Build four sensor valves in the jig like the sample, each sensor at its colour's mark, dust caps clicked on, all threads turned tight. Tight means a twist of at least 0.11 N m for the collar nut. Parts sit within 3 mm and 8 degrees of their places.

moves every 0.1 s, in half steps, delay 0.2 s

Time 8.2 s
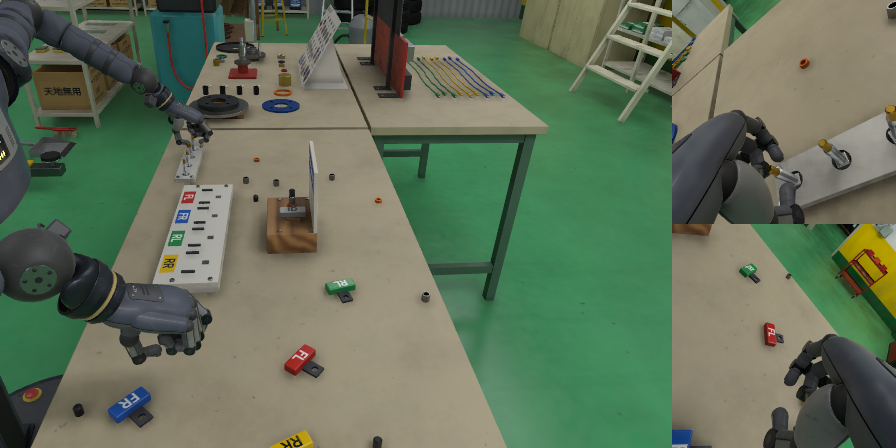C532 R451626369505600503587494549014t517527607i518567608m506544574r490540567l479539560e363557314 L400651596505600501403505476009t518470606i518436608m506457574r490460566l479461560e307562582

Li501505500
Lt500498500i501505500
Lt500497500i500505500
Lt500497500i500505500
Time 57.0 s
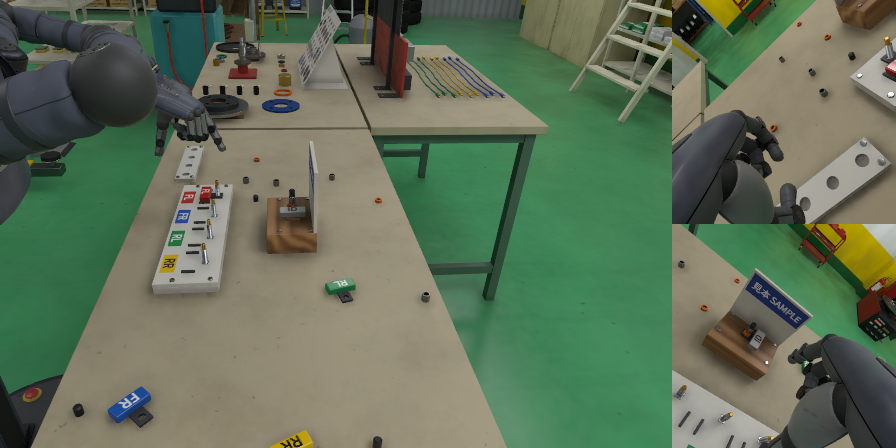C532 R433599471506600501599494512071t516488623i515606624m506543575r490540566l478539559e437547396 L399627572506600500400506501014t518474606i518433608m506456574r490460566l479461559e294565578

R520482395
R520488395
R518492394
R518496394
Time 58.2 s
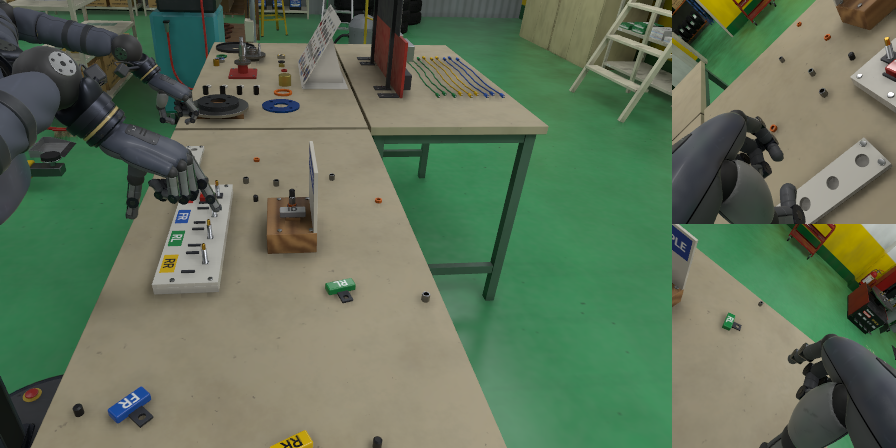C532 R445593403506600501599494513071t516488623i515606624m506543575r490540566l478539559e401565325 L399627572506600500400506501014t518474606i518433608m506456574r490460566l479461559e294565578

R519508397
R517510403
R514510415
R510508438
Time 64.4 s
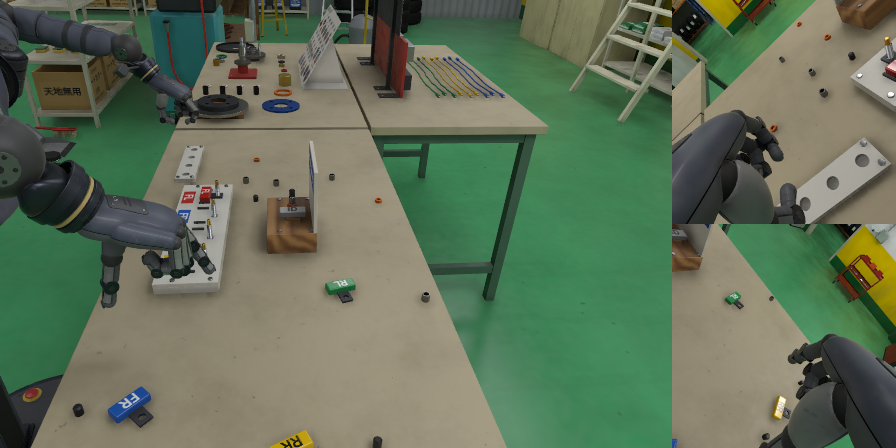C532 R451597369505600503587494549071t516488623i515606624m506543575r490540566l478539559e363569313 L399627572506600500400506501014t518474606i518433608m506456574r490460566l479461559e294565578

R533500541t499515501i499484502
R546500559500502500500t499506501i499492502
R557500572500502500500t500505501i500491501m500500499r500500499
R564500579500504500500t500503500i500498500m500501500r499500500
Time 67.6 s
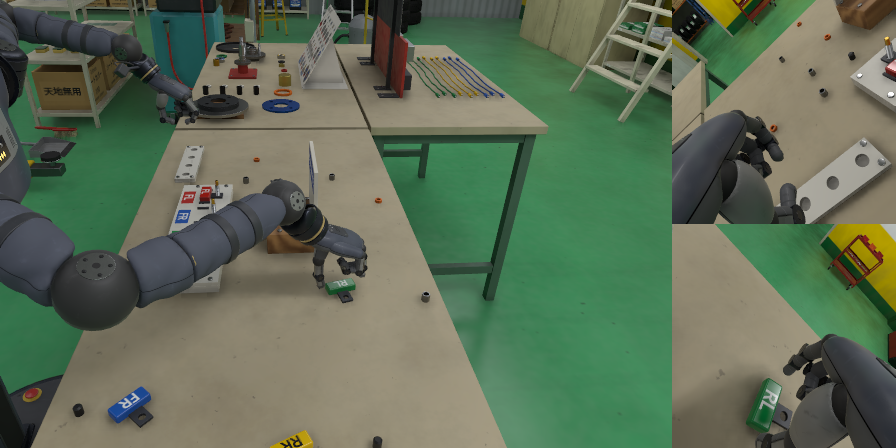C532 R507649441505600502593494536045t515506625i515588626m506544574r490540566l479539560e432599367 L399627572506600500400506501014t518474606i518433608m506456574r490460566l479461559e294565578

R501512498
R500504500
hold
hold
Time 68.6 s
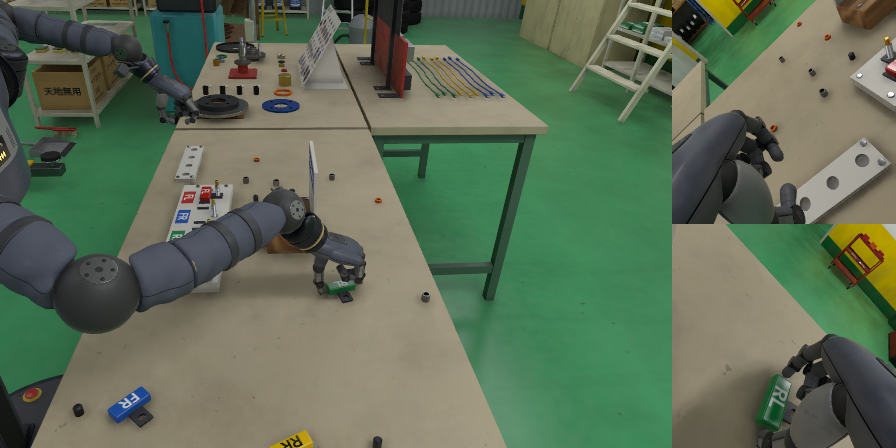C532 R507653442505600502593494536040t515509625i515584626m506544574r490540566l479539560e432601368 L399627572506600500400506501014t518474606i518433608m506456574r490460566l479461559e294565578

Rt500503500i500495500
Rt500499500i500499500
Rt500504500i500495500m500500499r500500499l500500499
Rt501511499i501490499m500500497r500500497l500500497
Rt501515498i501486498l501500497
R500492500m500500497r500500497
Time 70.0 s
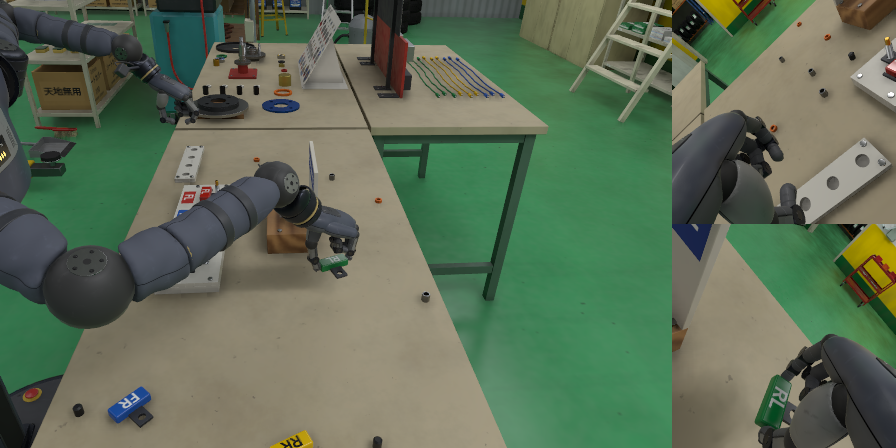C532 R501638444506600503587494549034t515513624i515578625m506544566r490541558l479540553e432596364 L399626572506600500400506501014t518474606i518433608m506456574r490460566l479461559e294565578

R409472538500452500500t500516498m500501498l500501499
R406484539499450502500
R405492540501448503500r499501499
R404498542501448503500
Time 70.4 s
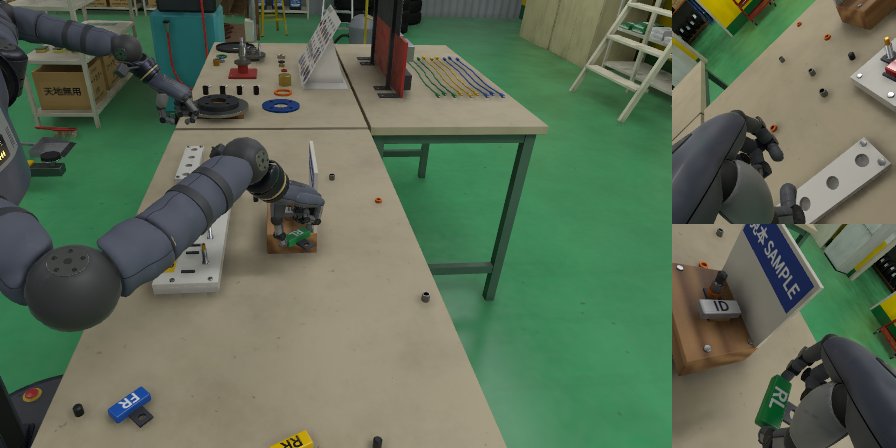C532 R483631452505600504566493575034t515513624i515578625m506545563r490542556l478541551e431592359 L399627572506600500400506501014t518474606i518433608m506456574r490460566l479461559e294565578

R402500541499448502500
R402500541499448502500e505502510
R402502541502450501500e507502516
R404504542502454501500
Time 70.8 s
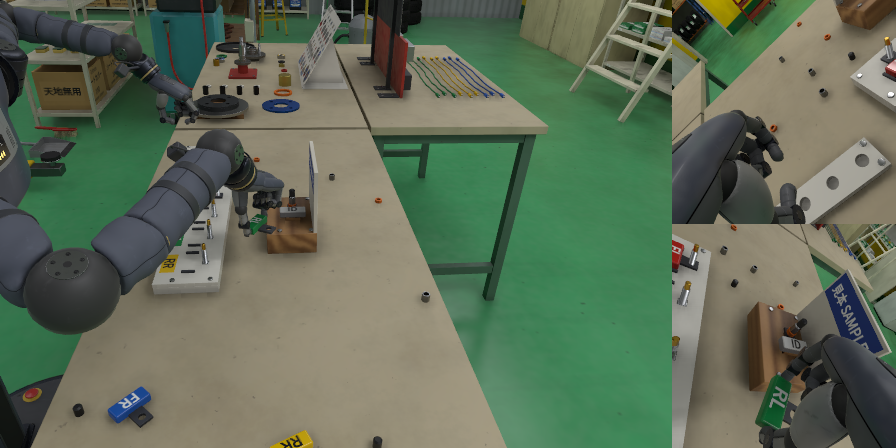C532 R462630460503600505533494594034t515513624i515578626m506545563r490542556l478542551e430593359 L399627572506600500400506501014t518474606i518433608m506456574r490460566l479461559e294565578

R405506540499460502500
R412510537499466502500
R424512533500472500500
R442512526502482501500
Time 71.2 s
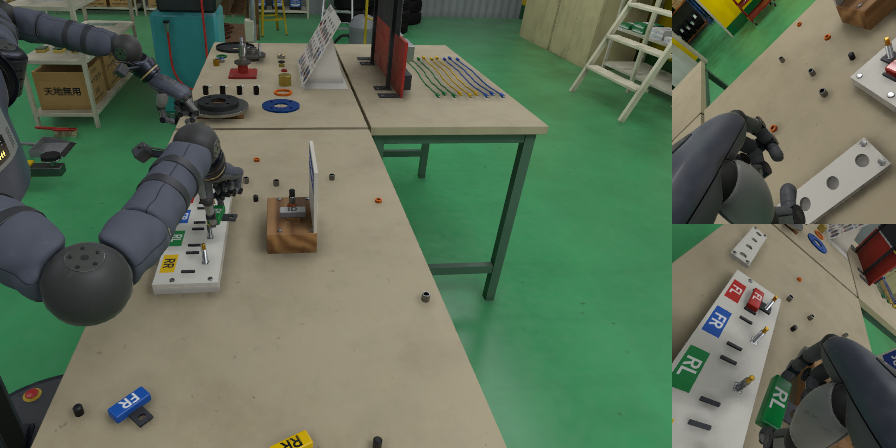C532 R442631469501600506501494600034t514513624i515578626m506545563r490542556l478542551e432594364 L399626572506600500400506501014t518474606i518433608m506456574r490460566l479461559e294565578

R462508516502490501500
R481504507499496502500
hold
hold
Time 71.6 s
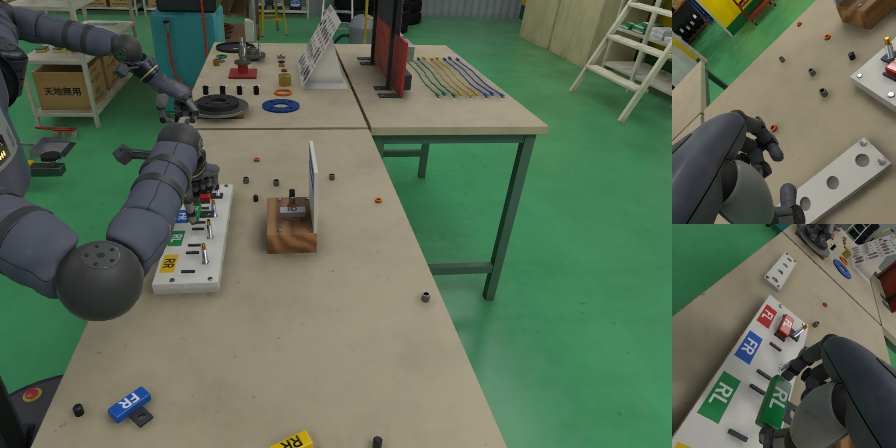C532 R431633474500600506489494599034t514513624i515578626m506545563r490542556l478542551e433597368 L399627572506600500400506501014t518474606i518433608m506456574r490460566l479461559e294565578

hold
R501504498503502499500
R500510500504502498500
R498516499
R500520500
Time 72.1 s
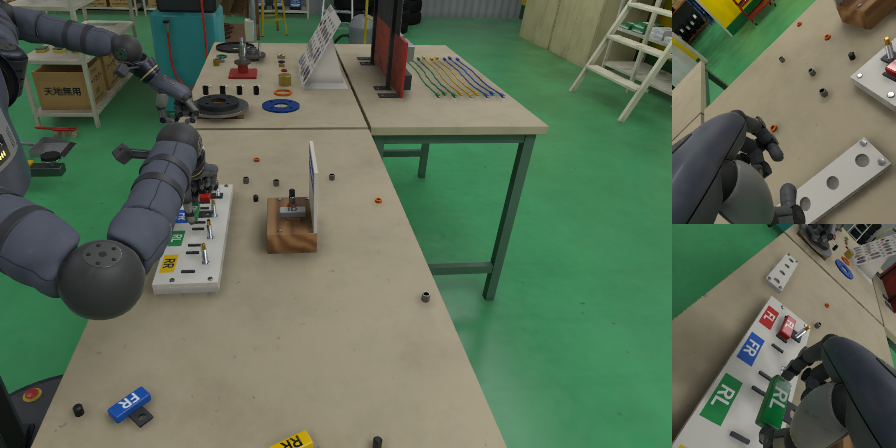C532 R430633474500600506490494599034t514513624i515578626m506545563r490542556l478542551e433597369 L399627572506600500400506501014t518474606i518433608m506456574r490460566l479461559e294565578

R500522500
R499522502
R500524500
R500526500
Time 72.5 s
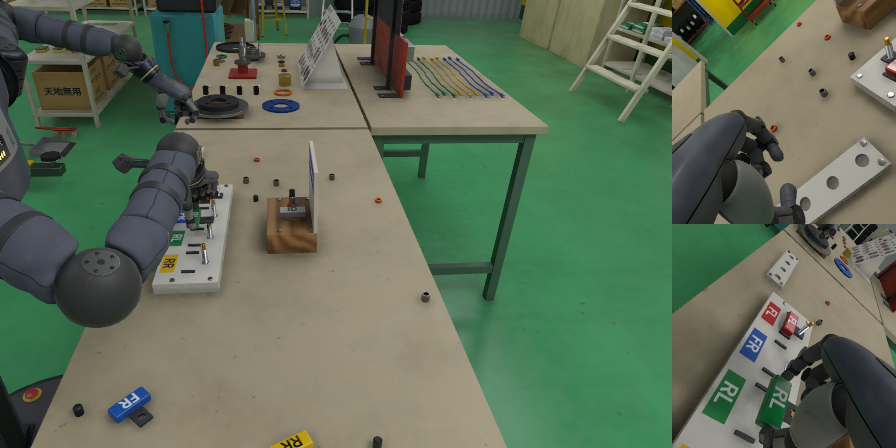C532 R430637474501600507490493599034t514513624i515578626m506545563r490542556l478542551e432600368 L399627572506600500400506501014t518474606i518433608m506456574r490460566l479461559e294565578

R500526500
R500524500
R500518500
R500512500
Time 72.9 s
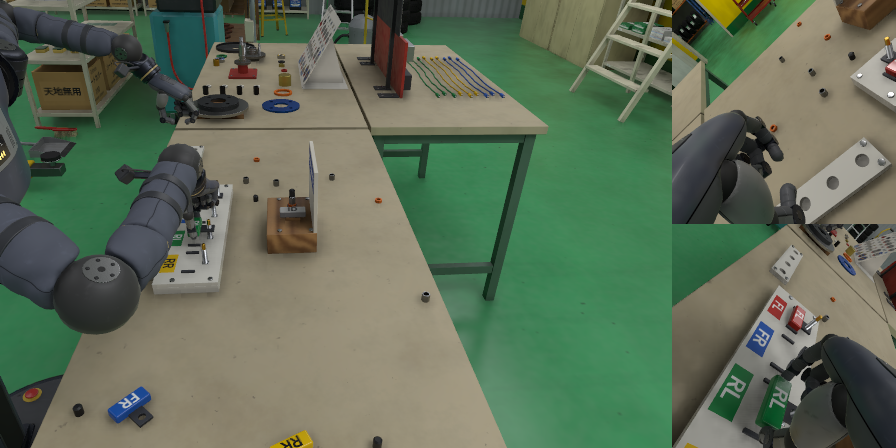C532 R430643474501600507490493599034t514513624i515578626m506545563r490542556l478542551e431603368 L399627572506600500400506501014t518474606i518433608m506456574r490460566l479461559e294565578

R500508500
R498508499t502516498r500501500
hold
hold
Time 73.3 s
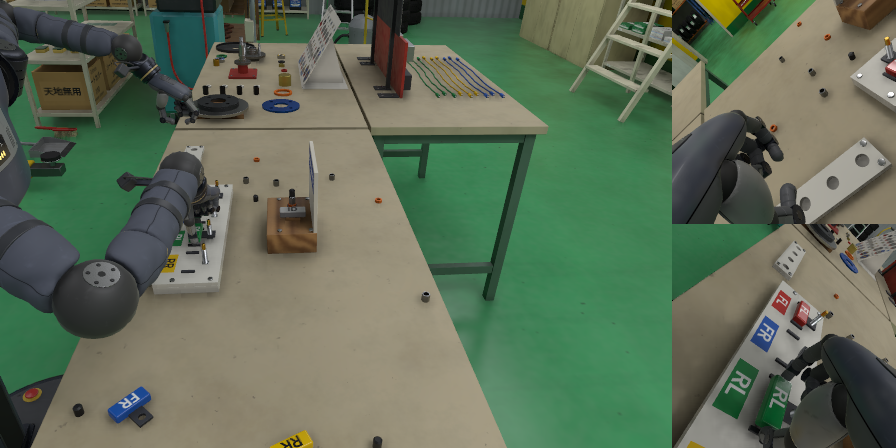C532 R431646474501600507490493599034t514513624i515578626m506545563r490542556l478542551e431604368 L399627572506600500400506501014t518474606i518433608m506456574r490460566l479461559e294565578

hold
R500502500500502500500t502511499i501488498
Rt500504500i500496500
R500502500500500500500t500499500i500501500
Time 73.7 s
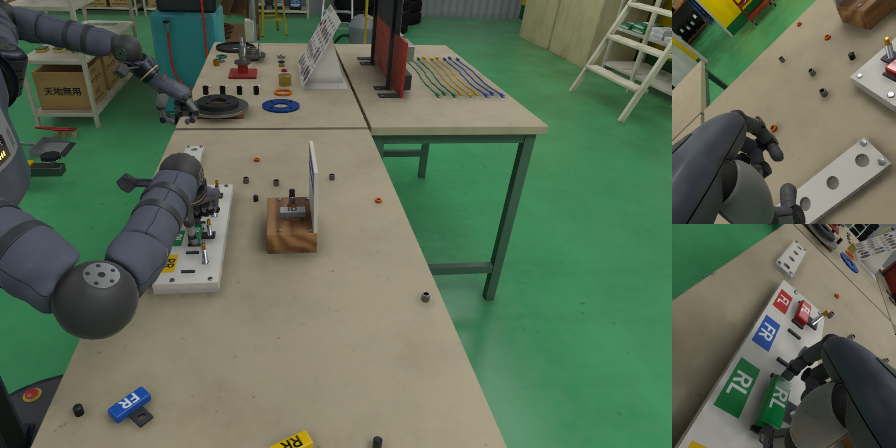C532 R430646474501600507490493599034t515513624i515579626m506545563r490543556l478542551e431604368 L399627572506600500400506501014t518474606i518433608m506456574r490460566l479461559e294565578

R500500500t500498500i500502500
R501492498t500496500i500503500
R501478498t500495500i500503500e507484497
R500458500t500494500i500506500m500499505r500498503l501498502
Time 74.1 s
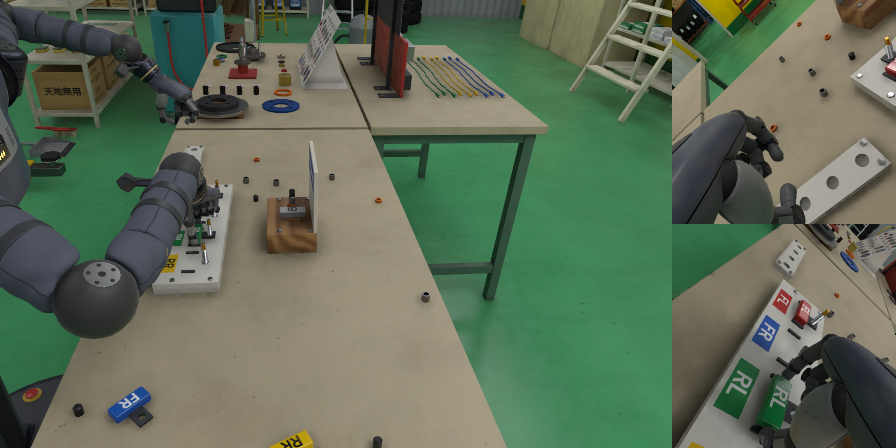C532 R430646474501600506490494599037t514511624i515582626m506545563r490543556l478542551e431604368 L399627572506600500400506501014t518474606i518433608m506456574r490460566l479461559e294565578

R500444500t501497500m500500506r500497504l501497503
R500448500m500500506r500499505l501498506
R498462499m500500506r500500503l500499505
R500478500m500499505r500500502
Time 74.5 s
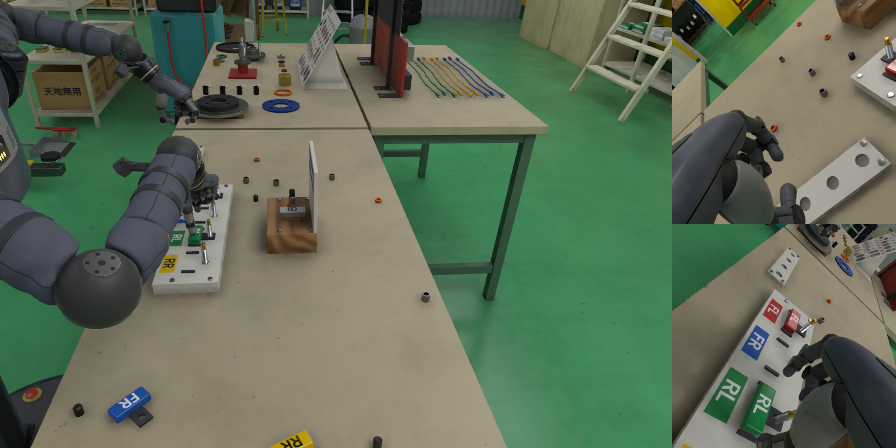C532 R430637474501600507490493599045t514506624i515587626m506544568r490540559l479539554e432600368 L399626572506600500400506501014t518474606i518433608m506456574r490460566l479461559e294565578

Rm500499504r500500502l500500503
Rr500500502
Rr500500502
Rr500500502
Rt500498500i500503500
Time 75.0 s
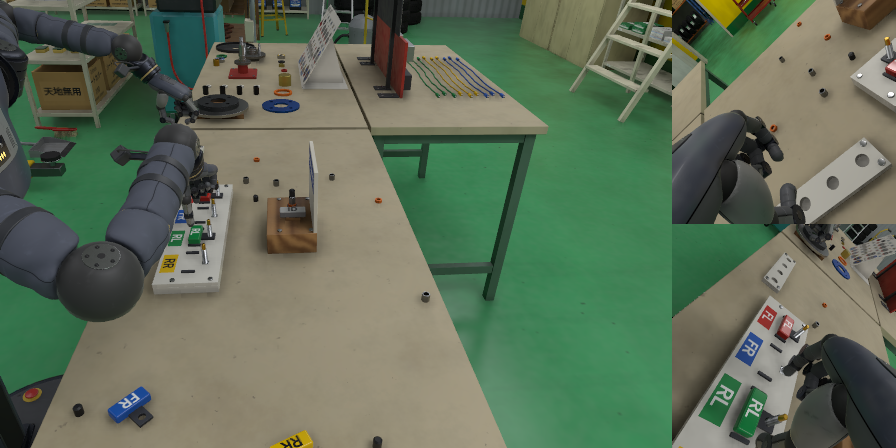C532 R430633474501600507490493599044t515506624i515587626m506543574r490541563l478539559e433597369 L399627572506600500400506501014t518474606i518433608m506456574r490460566l479461559e294565578

Rt500493501i500509500r500499501
Rt500486500i500514499r500499501
Rt500485499i501514498
Rt500489498i501509498r500500501
hold
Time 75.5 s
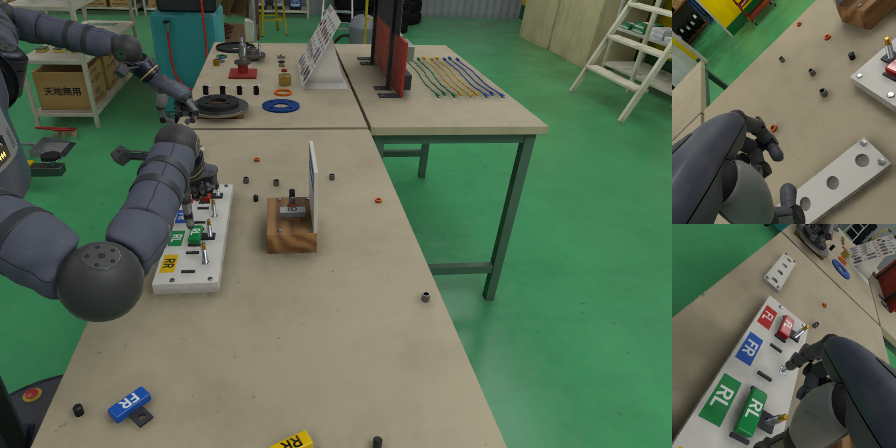C532 R430633474501600507490493599061t515496625i515599625m506543574r490540565l478539559e433597369 L399627572506600500400506501014t518474606i518433608m506456574r490460566l479461559e294565578

hold
hold
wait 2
R501500487499498502500t500504501i499489502
R502500471499496502500t500511501i499482497
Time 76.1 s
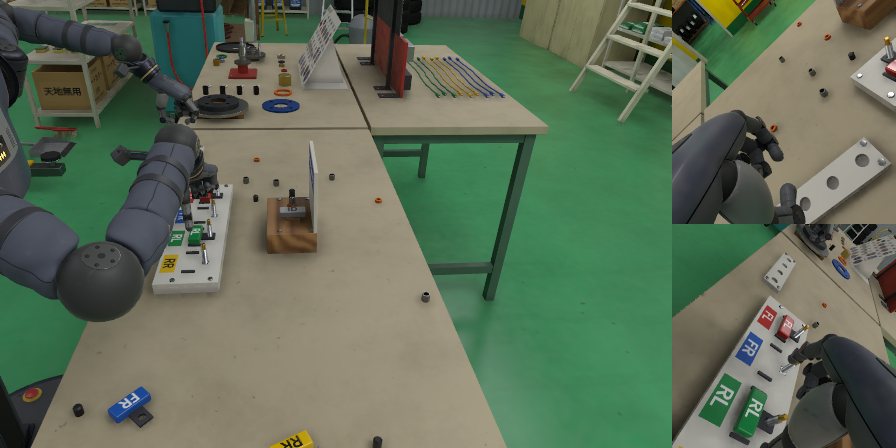C532 R430633474501600507490493599072t515488623i515605624m506543574r490540566l479539559e433597369 L399627572506600500400506501014t518474606i518433608m506456574r490460566l479461559e294565578

R502500447499492502500t500515501i500484496
R503500427499488502500t500513498i500487487
R504500409500484500500t500510492i501488485
R507500401500480500500t500512485i501489489
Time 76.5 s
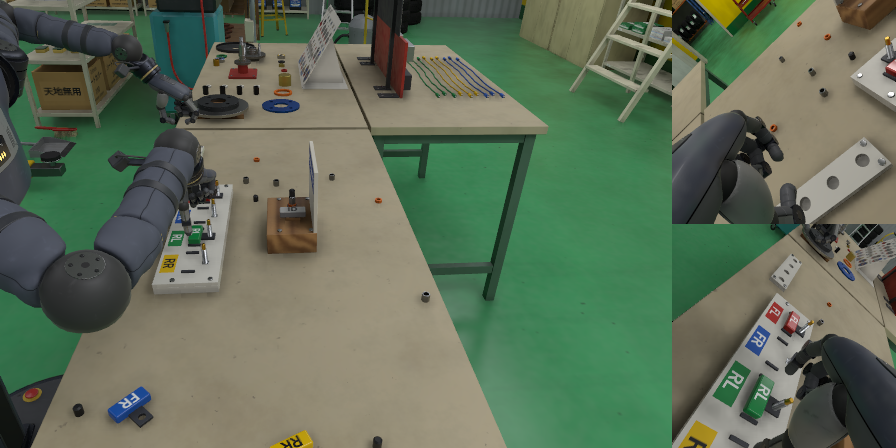C532 R431633466500600506486494599050t515501624i515587621m506543574r490540566l479539559e431597363 L399627572506600500400506501014t518474606i518433608m506456574r490460566l479461559e294565578

R506500398499476502500t501510485i501497495
R506502398499474502500t501511489i501497499e453478431
R507500396499472502500t499500501i500496499
R505500395499472502500t499501503i501493499m500500498r500501498l500500498
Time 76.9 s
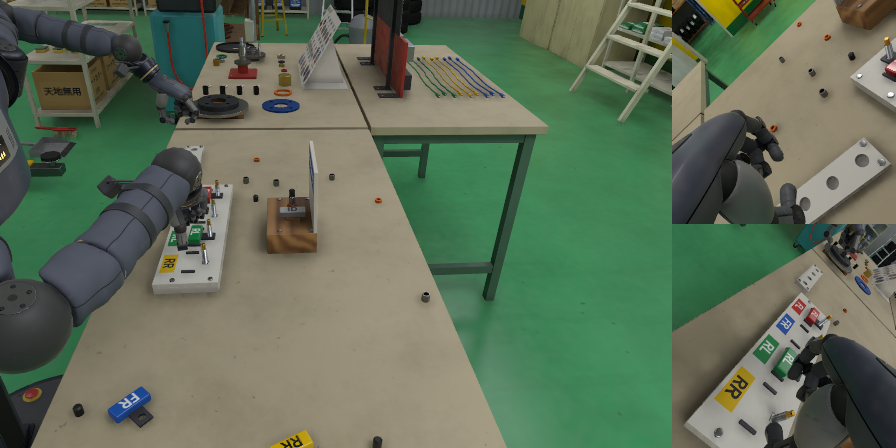C532 R432633445499600506471494595030t516515609i516576608m506543574r490540566l479539559e422595346 L399626572506600500400506501014t518474606i518433608m506456574r490460566l479461559e294565578

R504502397500470500500t500501499i500499500m500500501r500501500l501500500
R506502398498470499500t501506495i500499499m500500499r500500499l500500499
R507504396497470501500t501508495i500497499m500500497r500500497l500501498
R507508396497470501500t501502499i500502501m500500501r500500501l500500501
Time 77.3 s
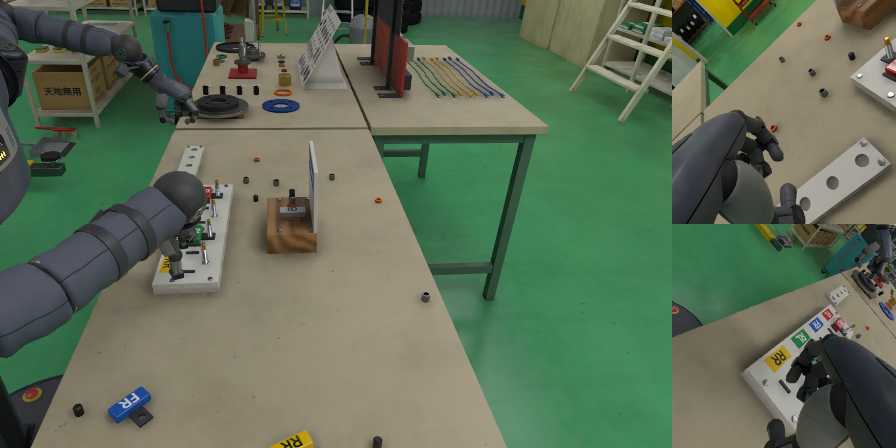C532 R433633423498600506452494587024t516518609i517571607m506543574r490541565l479539559e411590334 L399627572506600500400506501014t518474606i518433608m506456574r490460566l479461559e294565578

R506516398499472502500m500500502
R508522399499474502500r500500502l500500502
R507532401497476501500i500501500
R506538405497478501500
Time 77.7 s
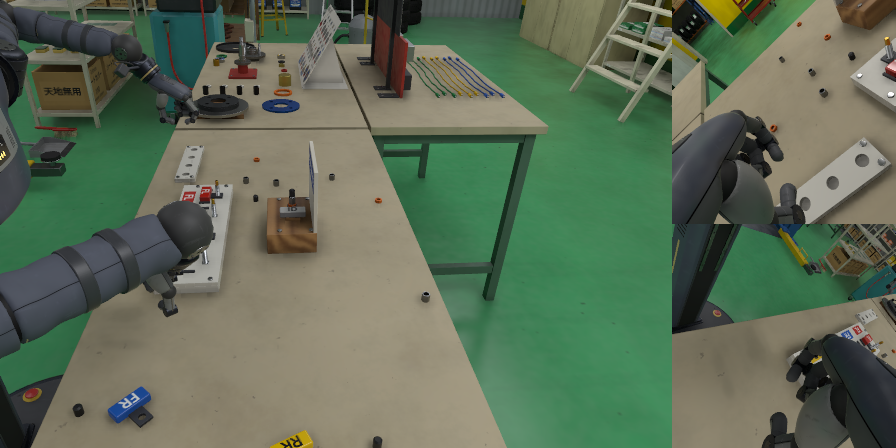C532 R434636401497600505435494575021t517522607i517573608m506543574r490541566l479539559e402586326 L399627572506600500400506501014t518474606i518433608m506456574r490460566l479461559e294565578

R505544416497480501500
R504544432500484500500
R503538453500490500500
R502526471
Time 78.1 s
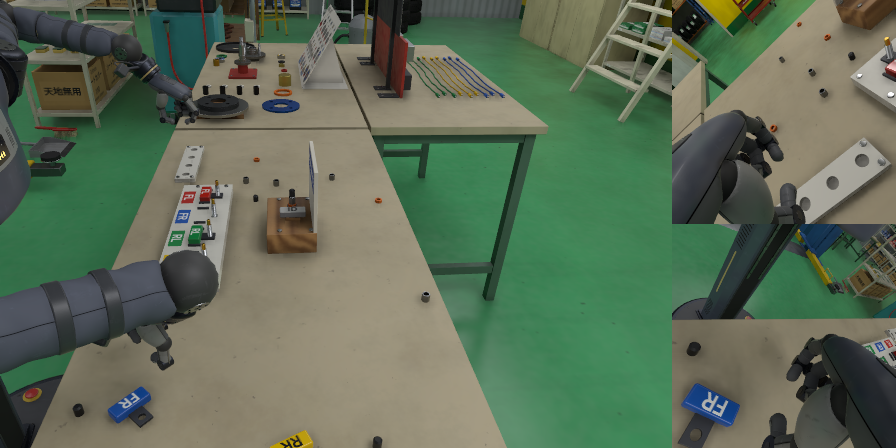C532 R435644382496600504424494564022t517521607i517573608m506543574r490540566l478539560e397585323 L399626572506600500400506501014t518474606i518433608m506456574r490460566l479461559e294565578

R499512486497498501500
R500504496
hold
hold
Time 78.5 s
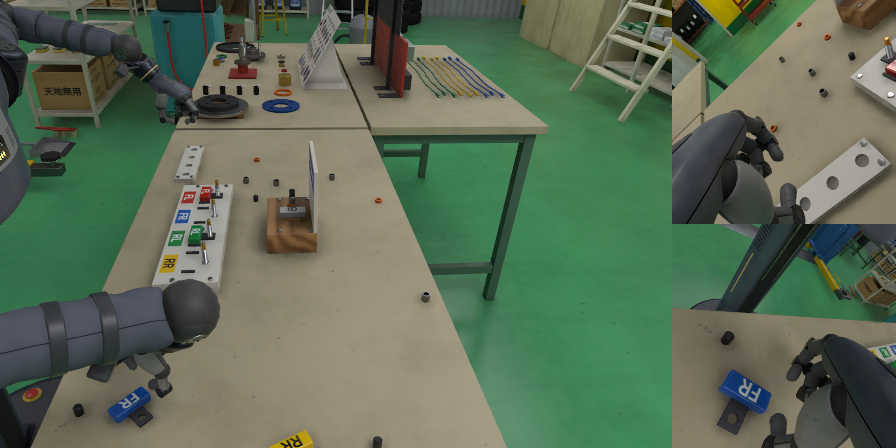C532 R435649377495600504422494562022t517521607i517573608m506543574r490540566l478539560e395585322 L399626572506600500400506501014t518474606i518433608m506456574r490460566l479461559e294565578

R495514497
R488528493
R488532493
R493528496e498498499
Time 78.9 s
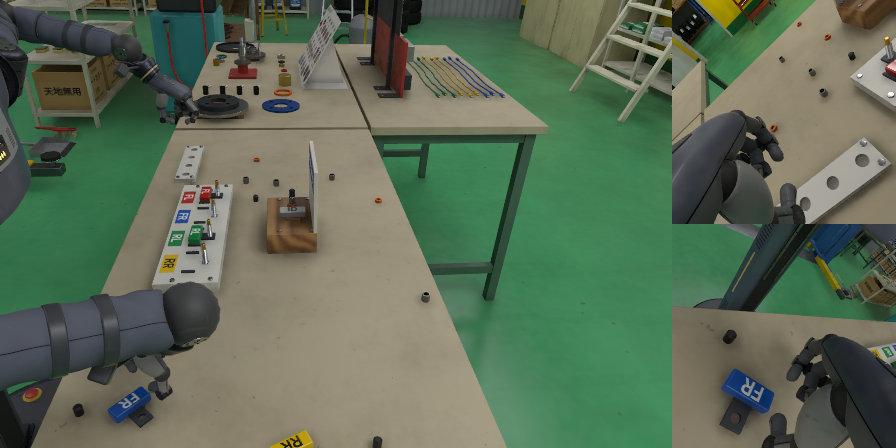C532 R435651376495600504422494562022t517521607i517573608m506543574r490540566l478539560e395585322 L399627572506600500400506501014t518474606i518433608m506456574r490460566l479461559e294565578

R498526499e502500501
R500520500e503502502
R500512500498500499500
hold
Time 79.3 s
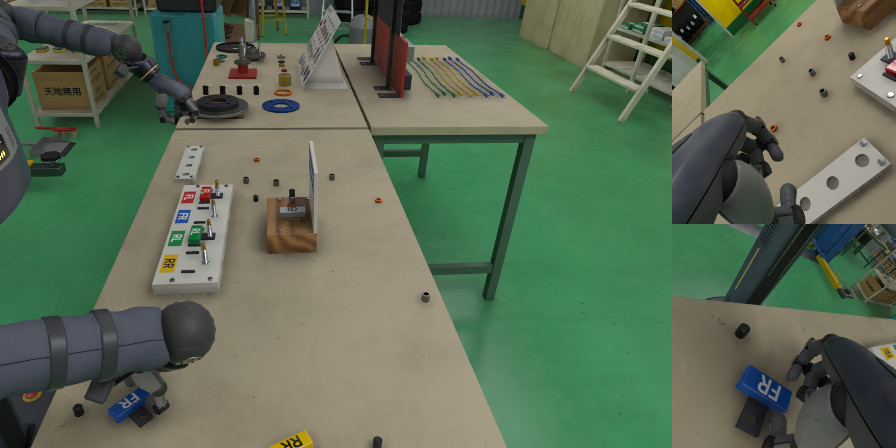C532 R433657376495600504422494562022t517521607i517573608m506543574r490540566l478539560e395585322 L399626572506600500400506501014t518474606i518433608m506456574r490460566l479461559e294565578

R500500500
hold
Rt500505500i500496500
Ri500495500
Ri500495500
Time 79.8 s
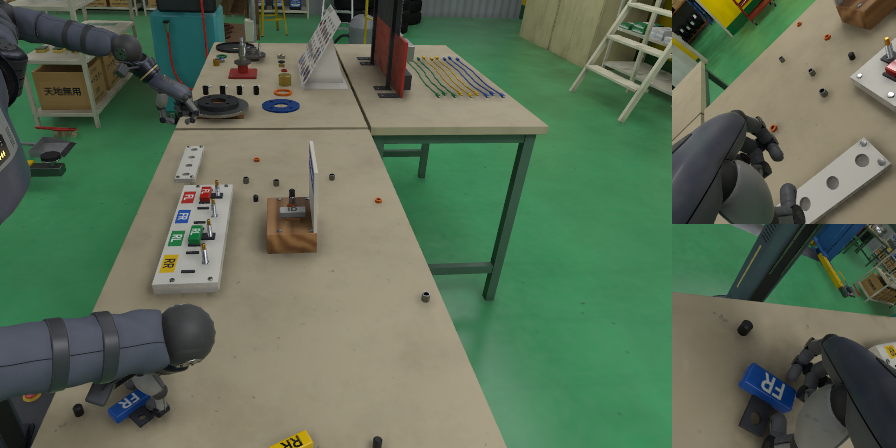C532 R433658375496600503422495562022t517521607i517573608m506543574r490540566l478539560e395586322 L399627572506600500400506501014t518474606i518433608m506456574r490460566l479461559e294565578

Ri500495500
Rt500501500i500495500
Rt501502500i501495500
Rt501503500i501495500
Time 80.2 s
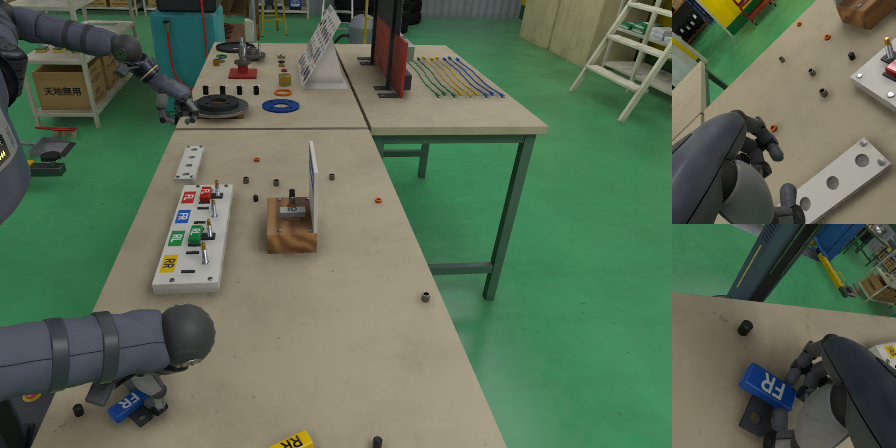C532 R433658375496600503422495562014t517526607i517566608m506543574r490540566l478539560e395586322 L399627572506600500400506501014t518474606i518433608m506456574r490460566l479461559e294565578

Ri500499500
Rt499502498i500497498m500500499
Rt500505497i501494497m500500497r500500497l501500498
R500498500t500507496i501491495
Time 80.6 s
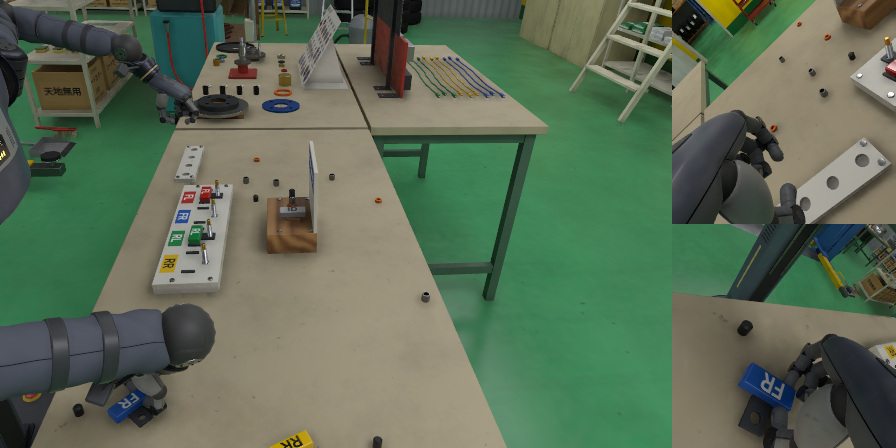C532 R433658375496600503422495562011t518528607i518564608m506543574r490540566l478539560e395586322 L399627572506600500400506501014t518474606i518433608m506456574r490460566l479461559e294565578

R500494500i502492496m500500497r500500497l501501497
R500486500t501508497i502490496m500500497r500500497
R499474502m500500497l501500498
R500464504500496500500m500500497r500500497l500500498
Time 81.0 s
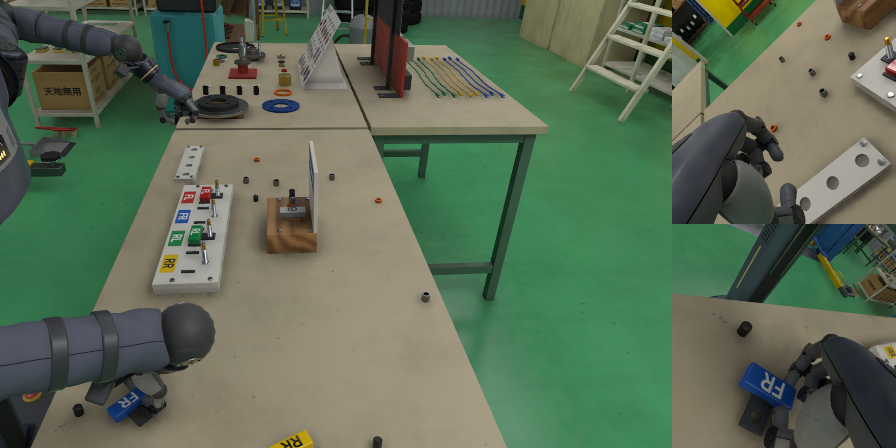C532 R433657375496600503422495562010t517529606i518563608m506544571r490541563l479540557e395585322 L399627572506600500400506501014t518474606i518433608m506456574r490460566l479461559e294565578

R500448516500494500500
R498436534500492500500t500508496m500500497r500501497l500500498
R497434559500490500500
R494442578502486501500m500500497r500501497l500501498
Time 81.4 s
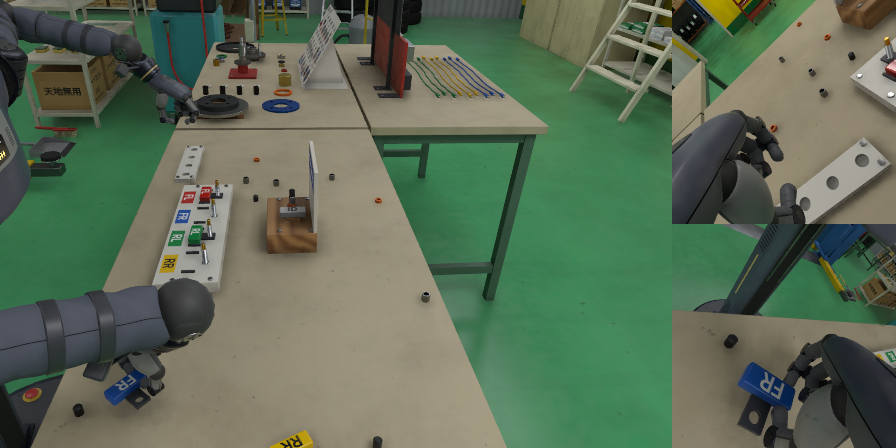C532 R433648378496600503420495560010t518528607i518563608m506544568r490540560l479540555e395584322 L399626572506600500400506501014t518474606i518433608m506456574r490460566l479461559e294565578

R495456593501484503500
R495470600499484502500e565522547
R496482603500482500500m500501498r499501499l500501498
R495490605501482498500
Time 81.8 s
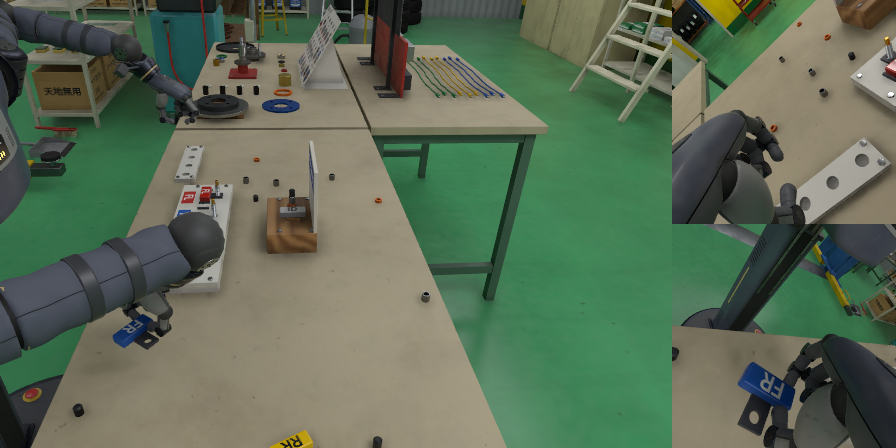C532 R432636395495600503414494551010t518529607i518563608m506544564r490541557l478541552e403587327 L399626572506600500400506501014t518474606i518433608m506456574r490460566l479461559e294565578

R494496606500480500500
R494498606500480500500
R495498605500480500500
R493498604502480501500e558512597
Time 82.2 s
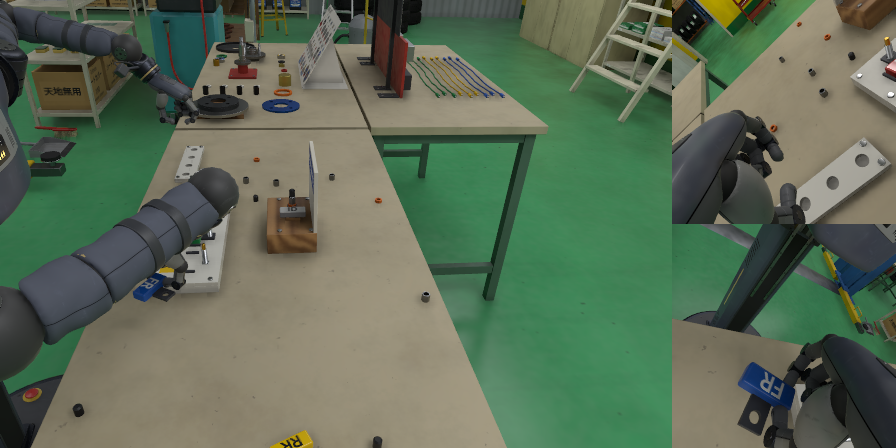C532 R431635418495600502408495538010t518529607i518563608m506545563r490542556l478542551e418592341 L399626572506600500400506501014t518474606i518433608m506456574r490460566l479461559e294565578

R493500604502478501500
R495500605501478498500
R495500605501480498500
R493500604500480500500
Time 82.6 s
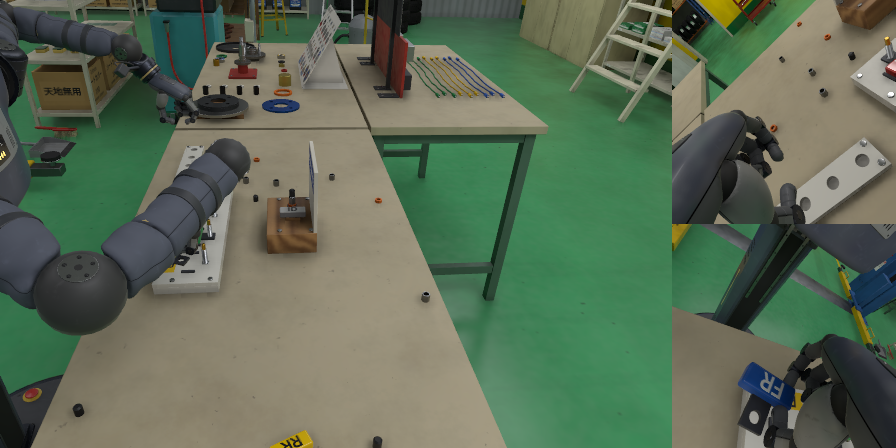C532 R430635440494600501403494523010t518529607i518563608m506545563r490542556l478542551e431596362 L399626572506600500400506501014t518474606i518433608m506456574r490460566l479461559e294565578

R493500604500480500500e522496614
R494500606501482498500e514490614
R494500606501482498500e506484616
R493502604503482499500e501470613
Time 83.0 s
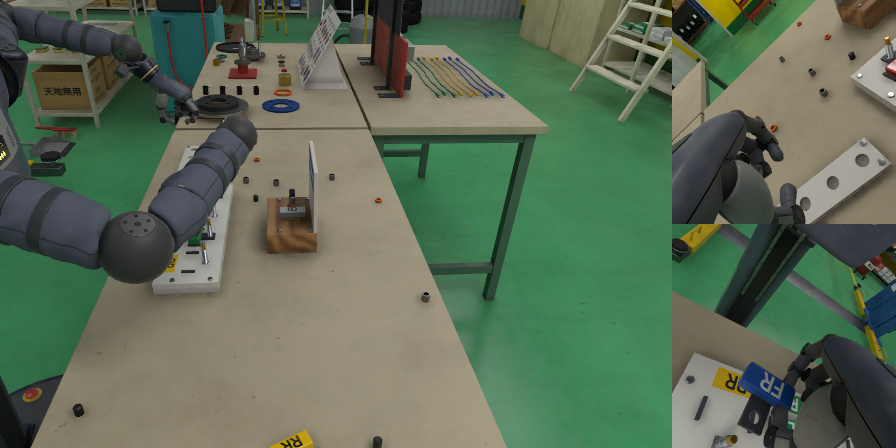C532 R429635462494600500401494508010t518529607i518563608m506545563r490542556l478542551e437597386 L399627572506600500400506501014t518474606i518433608m506456574r490460566l479461559e294565578

R493504604503484499500e491470614
R494508602501488498500e480478617
R494510595500490500500e473474610
R497510582501490498500e470466599
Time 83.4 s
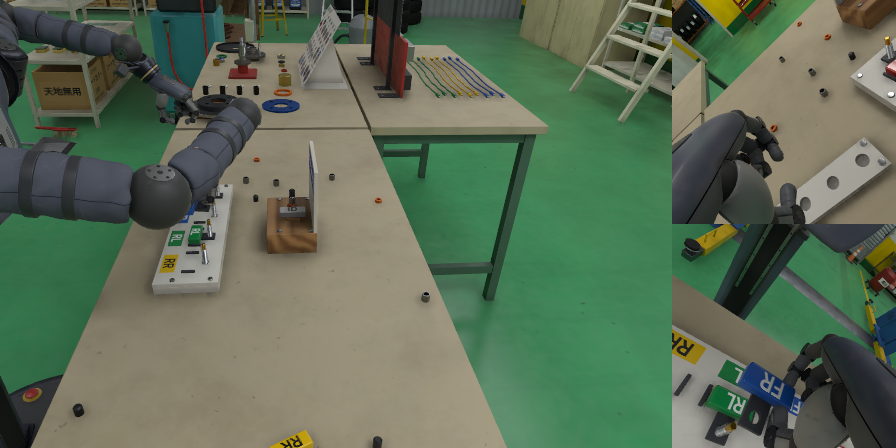C532 R427636488494600499400494495010t518529607i518563608m506545563r490542556l478542551e436591418 L399627572506600500400506501014t518474606i518433608m506456574r490460566l479461559e294565578

R498508560e475466571
R498504538503496499500
R500500516
R500500504
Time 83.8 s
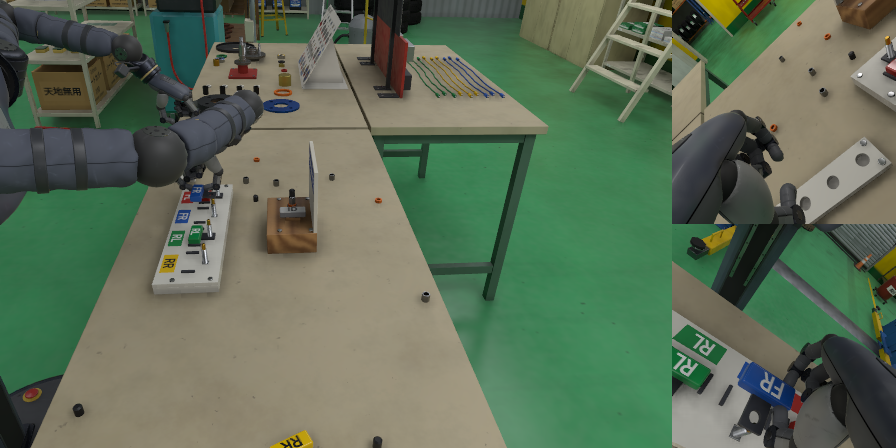C532 R427637501495600499401494490010t518529607i518563608m506545563r490542556l478542551e431586432 L399627572506600500400506501014t518474606i518433608m506456574r490460566l479461559e294565578

hold
hold
R501508498499500495500
R501514498496500491500
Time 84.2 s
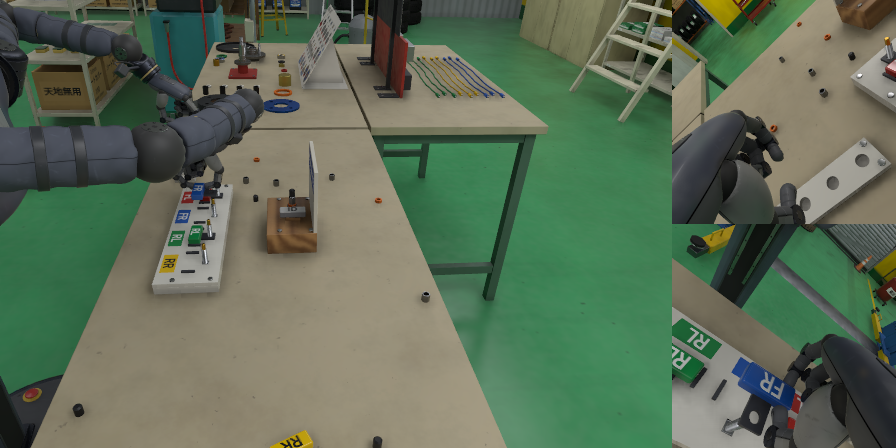C532 R427637502494600500401494489010t518529607i518563608m506545563r490542556l478542551e430585435 L399627572506600500400506501014t518474606i518433608m506456574r490460566l479461559e294565578

R501516498
R500516500
R500520500
R500524500
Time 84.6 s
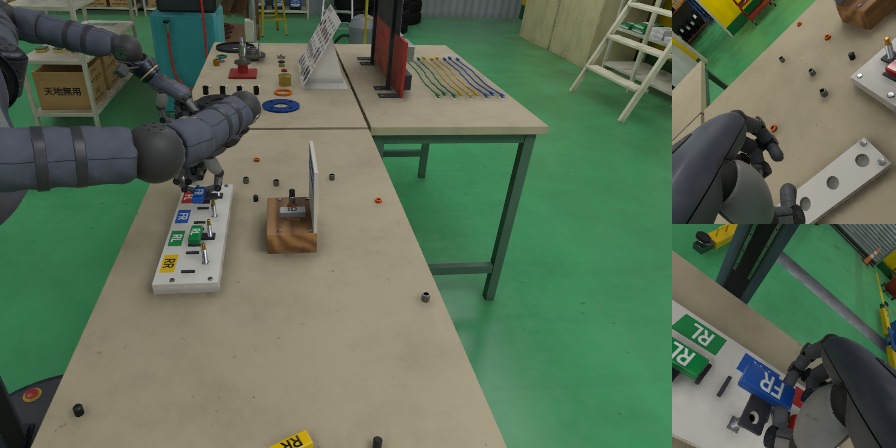C532 R427640502498600498401498490010t518529607i518563608m506545563r490542556l478542551e430586436 L399627572506600500400506501014t518474606i518433608m506456574r490460566l479461559e294565578

R500526500
R500526500
R500526500
R501524498
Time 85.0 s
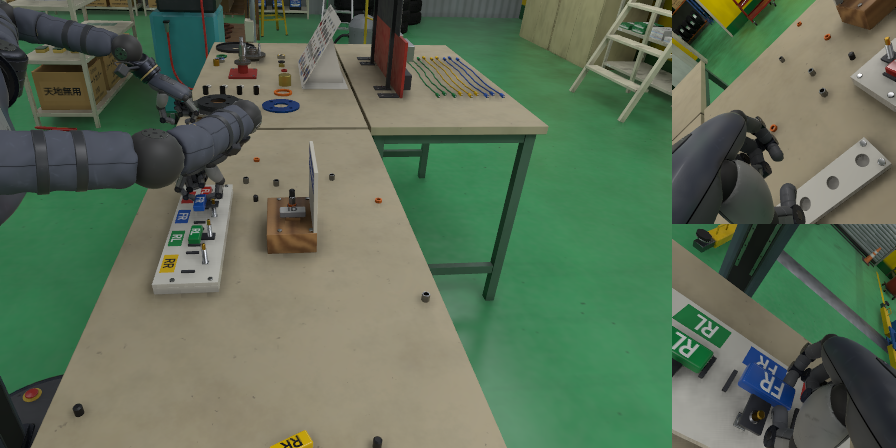C532 R427645502498600498401498490010t518529607i518563608m506545563r490542556l478542551e429589436 L399627572506600500400506501014t518474606i518433608m506456574r490460566l479461559e294565578

R498520499
R498514499
R500510500
R500508500
